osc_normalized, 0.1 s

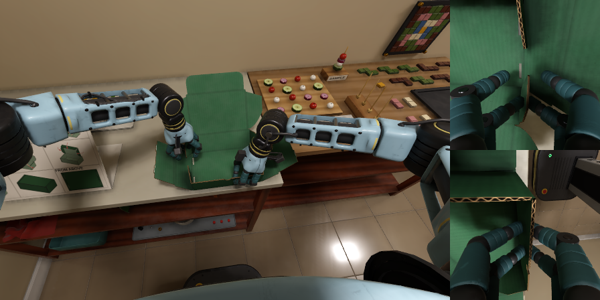R 396 -97 47, -13 31 -94, -99 -2 13, 0, tips 18 -8 129, 19 4 129, -19 7 130, -19 -6 129. L 515 71 64, 0 -7 -100, -1 100 -7, 39, tips 19 28 131, 19 -27 131, -19 -7 126, -19 7 126. Base. Head -7 55. Camera 122 -9 604, 58 -7 -81, -13 -99 0

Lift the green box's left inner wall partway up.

[0.000, 0.000, 0.000, -0.003, 0.010, 0.001, 1.00, 0.000, 0.000, 0.000, 0.000, 0.000, 0.000, 0.000, 0.000, 0.000, 0.000, 0.000, 0.000, -0.011, -0.005, -0.004, 0.000, 0.000, 0.000, 0.30, 0.000, 0.000, 0.000, 0.000, 0.000, 0.000, 0.000, 0.000, 0.000, 0.000, 0.000, 0.000, 0.000, 0.000, 0.000, 0.000, 0.000]
